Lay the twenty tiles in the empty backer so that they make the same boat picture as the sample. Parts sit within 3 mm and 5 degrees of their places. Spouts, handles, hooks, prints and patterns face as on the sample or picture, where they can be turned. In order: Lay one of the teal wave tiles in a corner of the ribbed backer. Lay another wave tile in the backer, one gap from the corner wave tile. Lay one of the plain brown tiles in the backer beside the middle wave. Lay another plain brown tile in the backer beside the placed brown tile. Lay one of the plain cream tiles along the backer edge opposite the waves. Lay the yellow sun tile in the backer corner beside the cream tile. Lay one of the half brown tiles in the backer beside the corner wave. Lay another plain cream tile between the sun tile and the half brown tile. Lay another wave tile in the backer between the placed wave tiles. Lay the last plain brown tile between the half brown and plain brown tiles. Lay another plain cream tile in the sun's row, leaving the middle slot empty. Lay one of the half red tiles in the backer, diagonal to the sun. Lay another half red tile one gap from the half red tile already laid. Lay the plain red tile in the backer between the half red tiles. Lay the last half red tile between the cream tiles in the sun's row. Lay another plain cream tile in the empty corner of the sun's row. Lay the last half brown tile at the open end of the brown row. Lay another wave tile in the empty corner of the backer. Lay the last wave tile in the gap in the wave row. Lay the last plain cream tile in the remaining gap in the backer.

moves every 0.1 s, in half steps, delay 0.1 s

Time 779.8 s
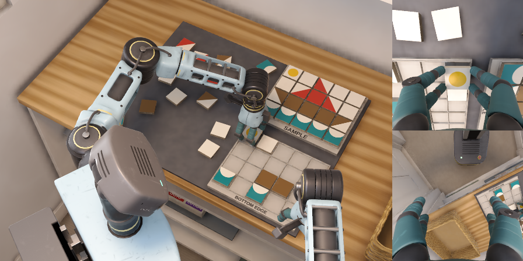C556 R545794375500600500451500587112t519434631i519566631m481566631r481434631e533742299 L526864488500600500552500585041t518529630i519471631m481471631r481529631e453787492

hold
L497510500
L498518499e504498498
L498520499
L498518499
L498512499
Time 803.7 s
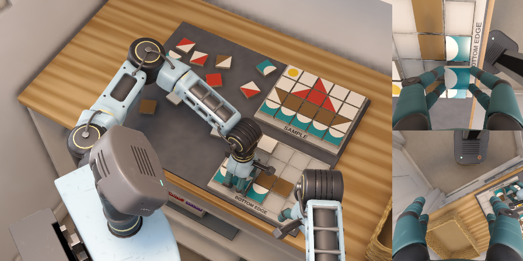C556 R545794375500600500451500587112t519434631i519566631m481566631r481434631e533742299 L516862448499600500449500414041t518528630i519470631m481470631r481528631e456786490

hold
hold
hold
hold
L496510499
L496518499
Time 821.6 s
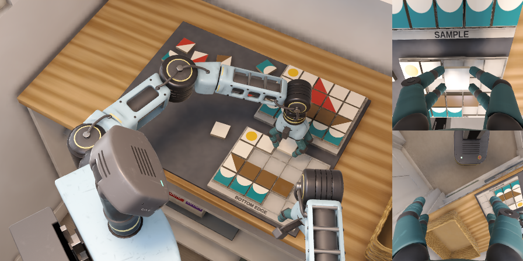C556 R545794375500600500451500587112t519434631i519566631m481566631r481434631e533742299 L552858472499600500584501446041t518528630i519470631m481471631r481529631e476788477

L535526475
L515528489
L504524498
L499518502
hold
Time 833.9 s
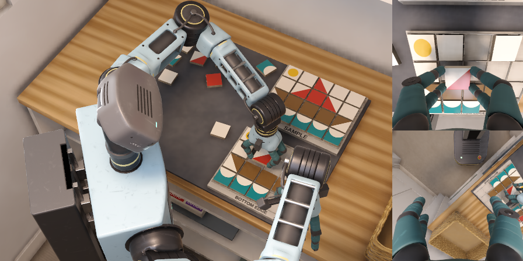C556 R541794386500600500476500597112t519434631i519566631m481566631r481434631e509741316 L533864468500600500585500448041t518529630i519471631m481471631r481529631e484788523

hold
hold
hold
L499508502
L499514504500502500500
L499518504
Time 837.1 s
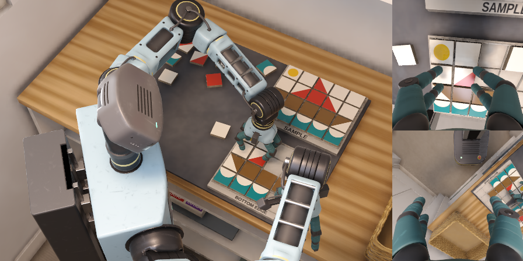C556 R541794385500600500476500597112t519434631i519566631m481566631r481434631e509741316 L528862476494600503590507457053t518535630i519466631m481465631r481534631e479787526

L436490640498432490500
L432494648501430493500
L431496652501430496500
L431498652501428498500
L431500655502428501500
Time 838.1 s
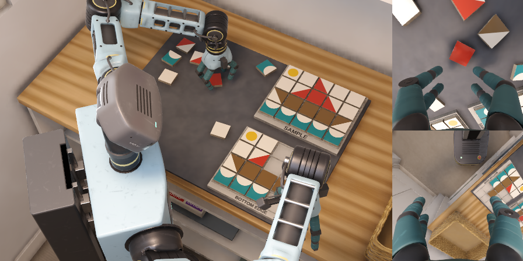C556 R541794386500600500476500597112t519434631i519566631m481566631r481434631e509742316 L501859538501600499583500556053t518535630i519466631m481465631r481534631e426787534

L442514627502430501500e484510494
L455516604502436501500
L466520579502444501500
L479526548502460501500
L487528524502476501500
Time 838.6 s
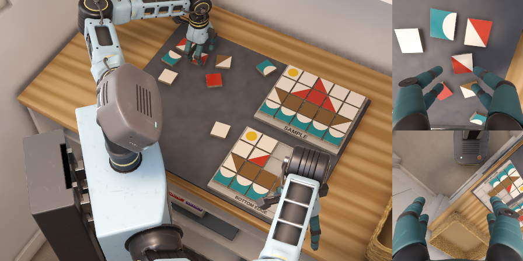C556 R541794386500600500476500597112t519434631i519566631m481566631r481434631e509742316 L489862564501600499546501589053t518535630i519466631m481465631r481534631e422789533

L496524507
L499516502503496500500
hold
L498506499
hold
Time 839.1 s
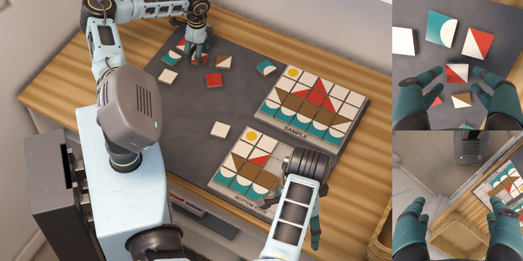C556 R541794386500600500476500597112t519434631i519566631m481566631r481434631e509742316 L488866567500600500536500593053t518535630i519466631m481465631r481534631e423789533

hold
hold
L500512497
L501524498
L501530498
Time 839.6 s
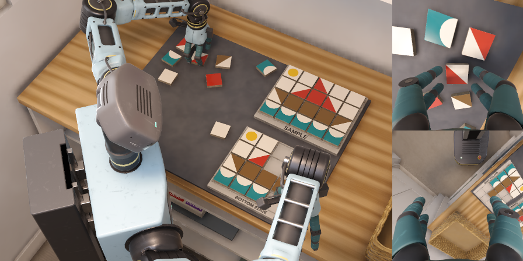C556 R541794386500600500476500597112t519434631i519566631m481566631r481434631e509742316 L488867567500600500536500593053t518535630i519466631m481465631r481534631e423789533

L500524500
L498516499
L498510499t500495500i500505500m500505500r500495500
hold
Lm500505500
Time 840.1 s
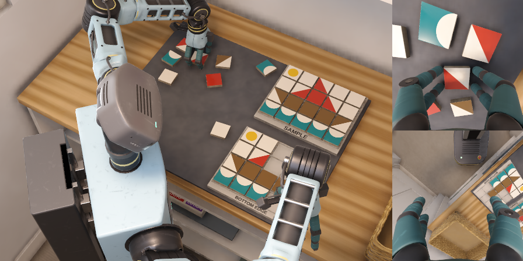C556 R541794386500600500476500597112t519434631i519566631m481566631r481434631e509742316 L488871567500600500536500593051t518534630i519466631m481466631r481534631e425789534

Lt500496500i500505500m500505500r500495500
Lt500501500i500500501m500505500
Lt500499500i500503500m500503500r500497500
Lt500494499i500511498m500511498r500490498
Lt500488498i500519496m500517496r500483496
Lt500487497i500521494m500520494r500480494
Lm500520495
L498500499r500481495
L498492499
L500482497
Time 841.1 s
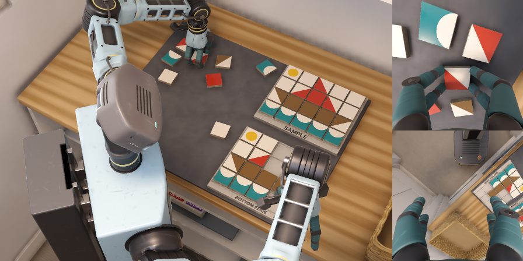C556 R541794386500600500476500597112t519434631i519566631m481566631r481434631e509742316 L488872567500600500536500593041t518528630i519471631m481470631r481528631e425789534

L505468488500508500500
L514456472500516500500
L529452446500532500500
L545454418500544500500
L564462391500554500500
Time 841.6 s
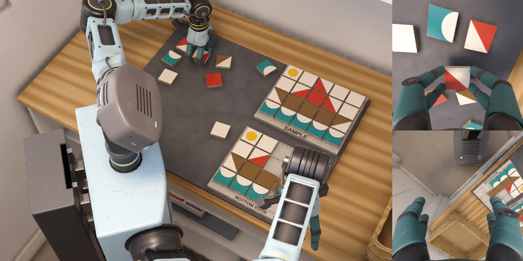C556 R541794386500600500476500597112t519434631i519566631m481566631r481434631e509742316 L490865563500600500544500590041t518528630i519471631m481470631r481528631e423788533

L574470373500556500500
L577478363500556500500
L578484359499556502500
L578488356497558500500
L580492357497558500500e596492509
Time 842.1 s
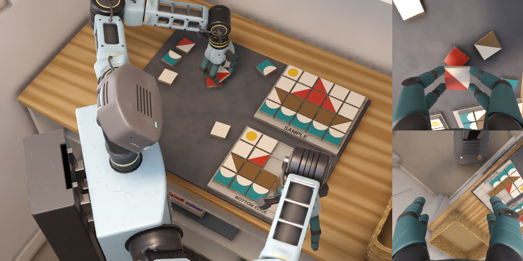C556 R541794386500600500476500597112t519434631i519566631m481566631r481434631e509742316 L506858537500600501576499565041t518528630i519471631m481470631r481528631e431787535

Re500496500 L580494357498558499500e606488503
L580498357498556499500e617488496
L580498357498556499500e628490481
L580500357498556499500e631488471
L578502356498558499500
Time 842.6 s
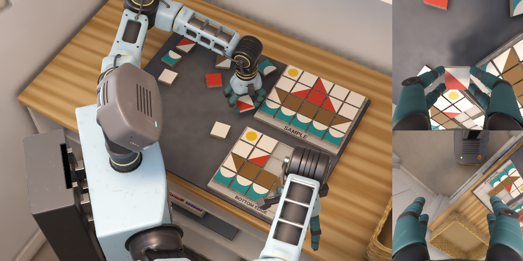C556 R541794386500600500476500597112t519434631i519566631m481566631r481434631e509741316 L523856507500600501596500527041t518528630i519471631m481470631r481528631e455785535

L580504357498558499500
L580508357498558499500
L578510359498556499500
L573512367498556499500
L566514379498556499500
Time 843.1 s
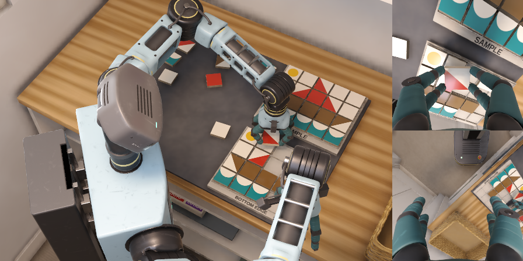C556 R541794386500600500476500597112t519434631i519566631m481566631r481434631e509741316 L541857477500600501599500485041t518528630i519471631m481470631r481528631e483785523

L553518403498552499500
L540520426498544499500e554506438
L523526456498532499500
L511528478498520499500
L502522494
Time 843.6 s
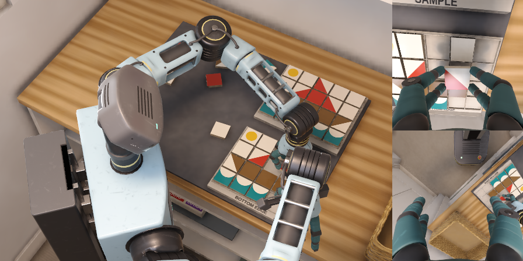C556 R541794385500600500476500597112t519434631i519566631m481566631r481434631e509742316 L552861457499600501587501451041t518528630i519471631m481470631r481528631e498787508

L500516500
hold
L498506499
hold
hold
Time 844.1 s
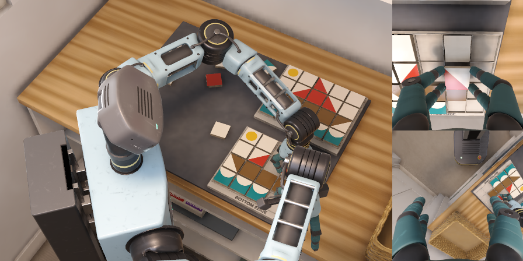C556 R541794385500600500476500597112t519434631i519566631m481566631r481434631e508742316 L552864456500600500585500447041t518528630i519471631m481470631r481528631e499789507

hold
L499508502
L499516502
L499520502
L499518502
L499514502
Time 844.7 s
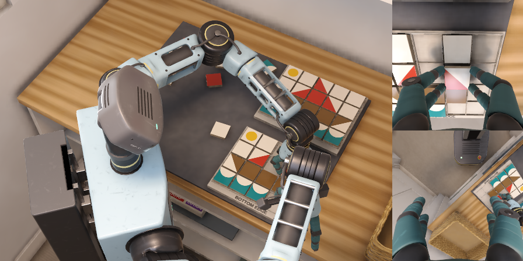C556 R541794385500600500476500597112t519434631i519566631m481566631r481434631e508742316 L552866456500600500585500447041t518528630i519471631m481470631r481528631e499790507

L497510500t500491498i500515496m500515496r500486496
L497506500t500497499i500505499m500505499r500495499
L497504500t500501500i500499500m500499500r500501500
Lt500503500i500497500m500497500r500503500
Lt500504500i500496500m500496500r500504500
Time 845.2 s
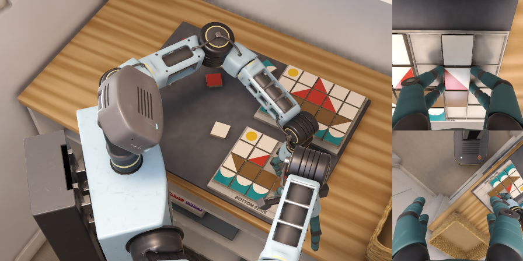C556 R541794385500600500476500597112t519434631i519566631m481566631r481434631e508742316 L552868456500600500585500447044t518530630i519469631m481469631r481530631e499791506

hold
Li500497500
Lt500502500r500503500
hold
Lt500502501
L498498499
L498492499
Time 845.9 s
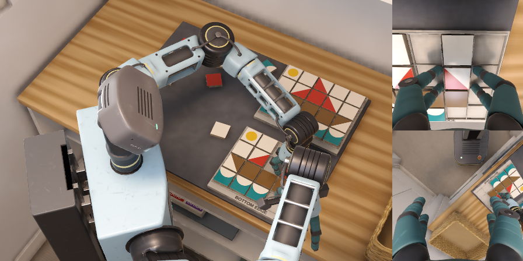C556 R541794385500600500476500597112t519434631i519566631m481566631r481434631e508742316 L552868456500600500585500448054t518535631i519465631m481466631r481535631e499791507

L497482503
L490472515501496498500
L480466533500492500500
L462466562500486500500
L445474587500480500500
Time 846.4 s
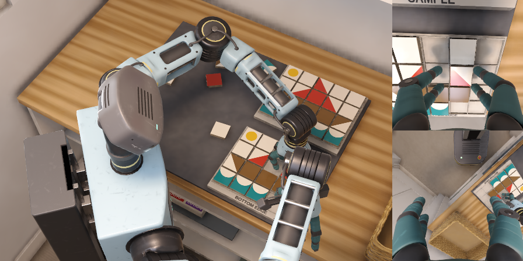C556 R541794385500600500476500597112t519434631i519566631m481566631r481434631e508742316 L550863460500600500587500450054t518535631i519465631m481466631r481535631e498788509

L431480612500476500500
L421486627500474500500
L416490636500474503500
L413494639500474503500
L412498641502474501500e365496554
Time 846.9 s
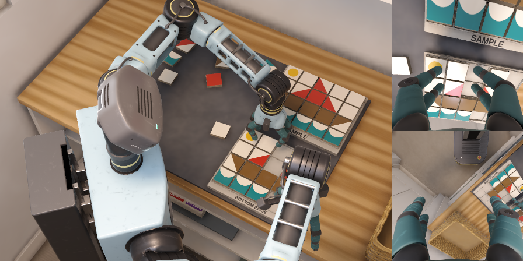C556 R541794386500600500476500597112t519434631i519566631m481566631r481434631e509743316 L535859485501600500594499466054t518535631i519465631m481466631r481535631e478786527

L412500641502474501500
L412502641502474501500
L412504641500474503500
L413506639502474501500
L414510638502476501500
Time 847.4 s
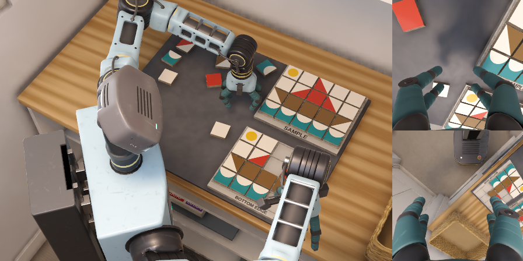C556 R541794386500600500476500597112t519434631i519566631m481566631r481434631e509743316 L519859512501600500599499483054t518535631i519465631m481466631r481535631e448787536

L419512629502474501500
L427514617502474501500
L441518595502476501500
L455522572502480501500
L472526544502486501500
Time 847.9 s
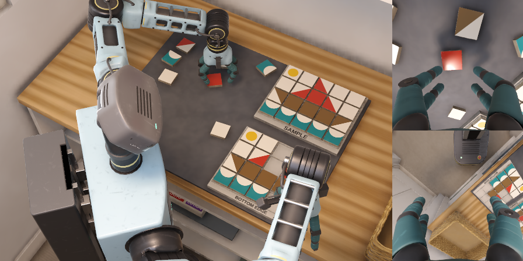C556 R541794386500600500476500597112t519434631i519566631m481566631r481434631e509742316 L502861540501600499600499503054t518535631i519465631m481466631r481535631e428789535

L484528521
L493524508
L497516500
L498510499
hold
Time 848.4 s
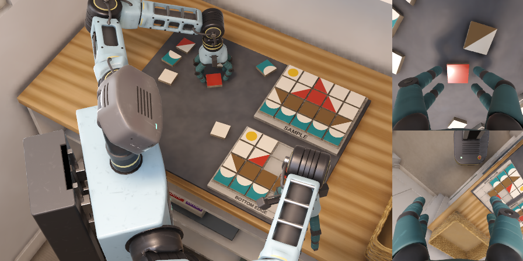C556 R541794386500600500476500597112t519434631i519566631m481566631r481434631e509742316 L499866544500600500600500508054t518535631i519465631m481466631r481535631e427789534

hold
hold
L501514498500498500500
L503526497
L503530497
L500524497
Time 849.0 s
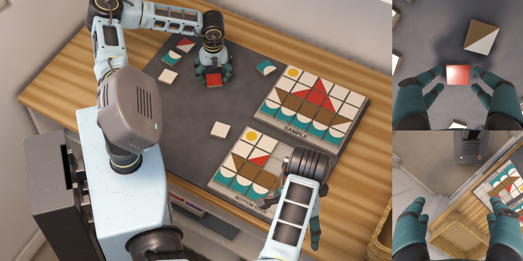C556 R541794386500600500476500597112t519434631i519566631m481566631r481434631e509742316 L500868544500600500600500509054t518535631i519465631m481466631r481535631e428789534

L498516499
L498510499t500495500i500505500m500505500r500495500
hold
Lt500495500i500505500
Lt500495500i500505500m500505500r500495500
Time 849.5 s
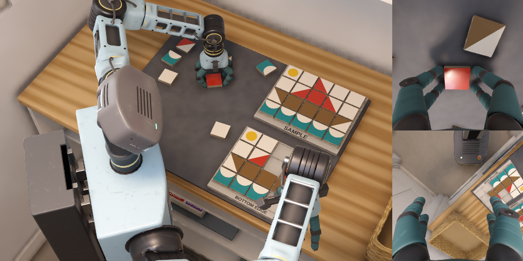C556 R541794386500600500476500597112t519434631i519566631m481566631r481434631e509742316 L500872544500600500600500509049t518533631i519468631m481468631r481532631e429789535

Lt500495500i500505500m500505500r500500501
Lt500495500i500500501m500499500
Lt500497499i500504499m500504499r500495499
Lt500492498i500512497m500512497r500486497
Lt500488497i500520495m500520495r500479495
Lt500487497i500521494m500521495r500479494
hold
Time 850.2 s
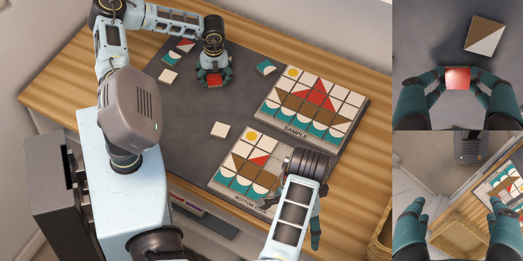C556 R541794386500600500476500597112t519434631i519566631m481566631r481434631e509742316 L500872544500600500600500509043t518530631i519471631m481471631r481530631e429789535

hold
L498500499
L498494499
L500484497
L502468491500494500500
L509454481500488500500
L523450456500480500500
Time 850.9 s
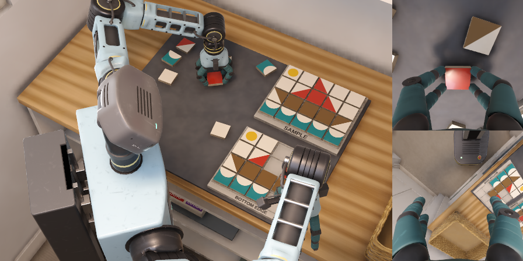C556 R541794386500600500476500597112t519434631i519566631m481566631r481434631e509742316 L500868543500600500599500511041t518529631i519472631m481472631r481529631e428789535

L538450429500472500500
L551458402500466500500
L562468384500462500500
L567478375500462500500e584490510
Re499496502 L568484371500462500500e598484503
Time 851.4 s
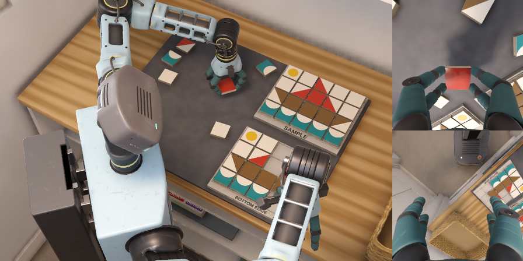C556 R541794386500600500476500597112t519434631i519566631m481566631r481434631e509742316 L510859525500600501594500533041t518529631i519472631m481472631r481529631e434788536

L569488369498462499500e607480496
L569492369498462499500
L568498371498462499500
L569502369498462499500
L569506369498462499500
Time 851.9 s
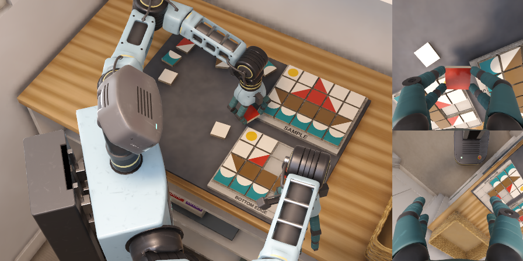C556 R541794386500600500476500597112t519434631i519566631m481566631r481434631e508742316 L525856498500600501582499558041t518529631i519472631m481472631r481529631e458785535

L569508369498464499500
L563512380498464499500e613500437
L557516393498464499500e598502437
Re503504500 L544520413498466499500e574504445
L533526435498470499500
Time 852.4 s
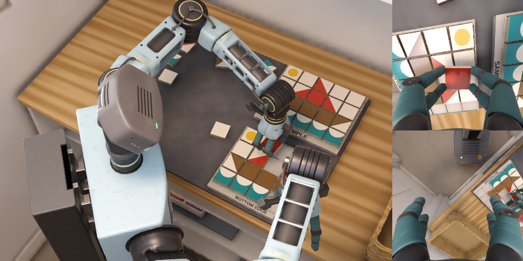C556 R541794385500600500476500597112t519434631i519566631m481566631r481434631e508742316 L539858472499600501563499578041t518529631i519472631m481472631r481529631e483785523

L520528462497478497500
L509526484498486499500
L501522496
L498516499
hold
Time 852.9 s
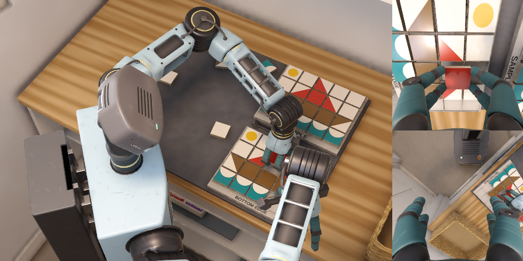C556 R541794385500600500476500597112t519434631i519566631m481566631r481434631e509743316 L543863466499600501552500585041t518529631i519472631m481472631r481529631e491787517

L499504502
L499502502
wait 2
L497508500
L496514502
L496516502
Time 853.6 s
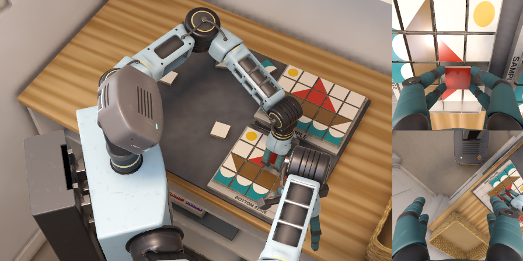C556 R541794385500600500476500597112t519434631i519566631m481566631r481434631e509743316 L543865466500600500552500585041t518529631i519472631m481472631r481529631e491788517

L496514502
L497512500
L497508500t500491498i500515496m500515496r500484496
Lt500497499i500505499m500505499r500495499
Lt500501500i500499500m500499500r500501500
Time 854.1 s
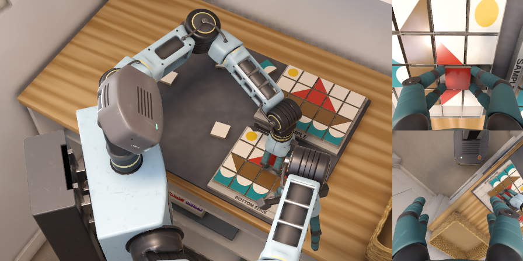C556 R541794385500600500476500597112t519434631i519566631m481566631r481434631e509743316 L543867466500600500552500585042t518529631i519472631m481472631r481529631e491789517

Lt500503500i500497500m500497500r500503500
hold
hold
L498502499498500499500i500499500m500498500
L499500502493500502500i500499500
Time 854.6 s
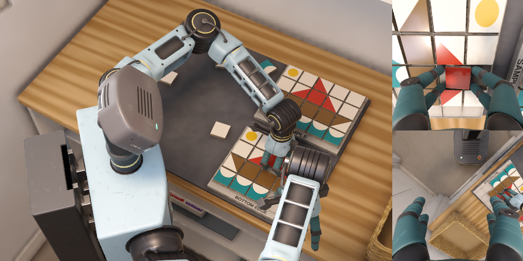C556 R541794385500600500476500597112t519434631i519566631m481566631r481434631e509743316 L543867466500600500552500585048t518532631i519468631m481468631r481532631e491789517

L500498503489500506500
L499498502484500510500i500499500
L498498499482500511500
L495500493485500508500r500501500
L491500489490500505500
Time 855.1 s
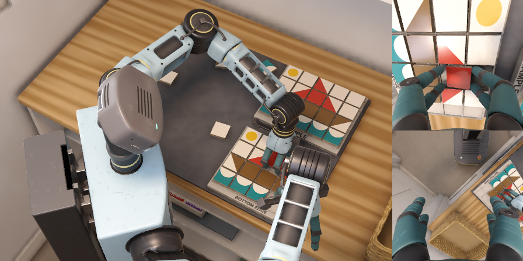C556 R541794385500600500476500597112t519434631i519566631m481566631r481434631e509743316 L543867466494599491552511585049t518532631i519468631m481467631r481532631e490790518

L491500486
L491500486499500502500
hold
L495500496t500502500i500497500m500498500r500502500
L497494497504500498500
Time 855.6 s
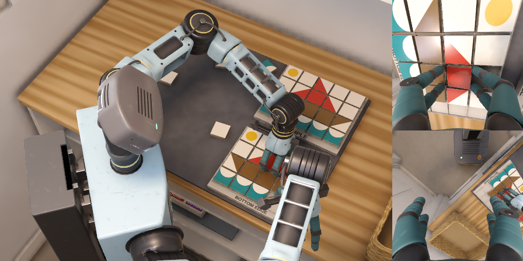C556 R541794385500600500476500597112t519434631i519566631m481566631r481434631e509743316 L541867464493599488552514584049t518533631i519468631m481467631r481533631e489791518

L496484502507502495500
L487476515508508494500
L478472534509516492500
L462474565509528492500
L448480593509542492500
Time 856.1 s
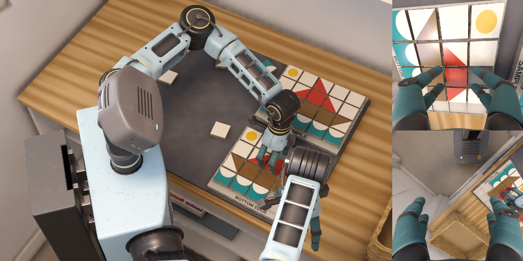C556 R541794385500600500476500597112t519434631i519566631m481566631r481434631e509743316 L540863466495600493556509583053t518534631i519465631m481466631r481535631e487789520

L434486618509550492500
L425490634508552494500e374486562
L418492643507554495500
L416494645504554498500
L418498646503554500500
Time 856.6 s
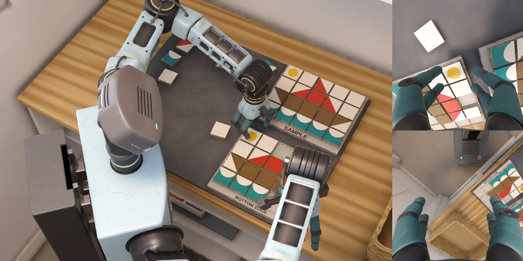C556 R541794386500600500476500597112t519434631i519566631m481566631r481434631e509743316 L525859494501600499583500556053t518534631i519465631m481466631r481535631e465786533

L416500647502554501500
L416500647502554501500
L416502647503554503500
L416502647503554503500
L418504649502554501500
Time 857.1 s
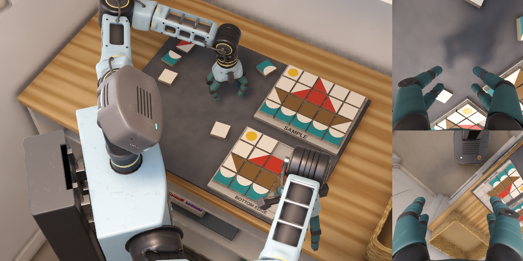C556 R541794386500600500476500597112t519434631i519566631m481566631r481434631e509743316 L508859525501600499598499519053t518534631i519465631m481466631r481535631e435788536

L418504649502554501500e428512479
L418506649502554501500e441510483
L416508647503554500500e455510485
L418510646503554500500e474506490
L423510637503554500500e490504496
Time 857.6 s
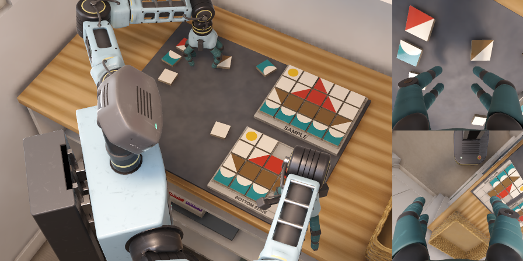C556 R541794386500600500476500597112t519434631i519566631m481566631r481434631e509743316 L490860557501600499598499479053t518534631i519465631m481466631r481535631e420790532

L432512621502552501500e504502501
L443516599503548503500
L457518577503542500500
L472524547503530500500
L485526524503518500500
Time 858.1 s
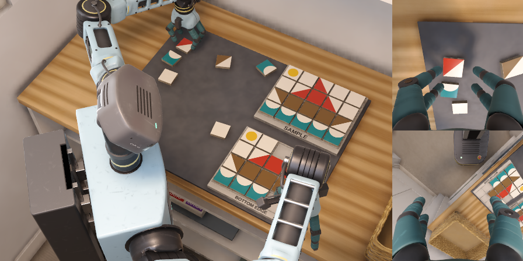C556 R541794386500600500476500597112t519434631i519566631m481566631r481434631e509742316 L479862578500600499586499448053t518534631i519465631m481466631r481535631e420791532

L495524509
L499518502502504501500
hold
hold
hold
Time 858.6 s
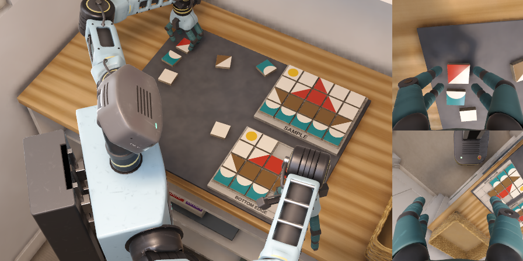C556 R541794386500600500476500597112t519434631i519566631m481566631r481434631e509742316 L477866582500600500581500441053t518534631i519465631m481466631r481535631e422790533

hold
L500514497
L500526494
L501530496
L501524496
L500516497501500498500
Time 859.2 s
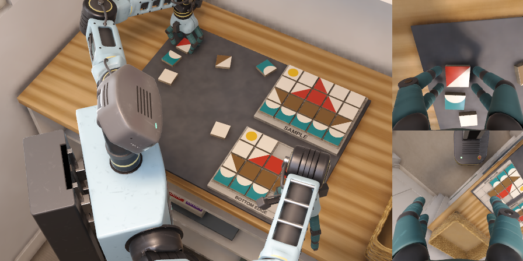C556 R541794386500600500476500597112t519434631i519566631m481566631r481434631e509742316 L477870581500600500581500441053t518534631i519465631m481466631r481535631e423790533

L498510499t500495500i500505500m500505500r500495500
hold
Li500505500
Lt500496500i500505500m500505500r500495500
Lt500500501i500500501m500505500r500495500
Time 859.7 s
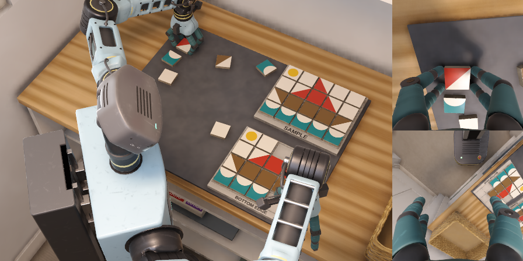C556 R541794386500600500476500597112t519434631i519566631m481566631r481434631e509742316 L477872581500600500581500441045t518530631i519469631m481468631r481532631e424790533

Lt500501500i500499500
Lm500500501r500495500
Lt500496499i500506499m500505499
Lt500490498i500514497m500513497r500487497
Lt500486497i500521495m500521495r500480495
Lt500486497i500521495m500521494r500479494
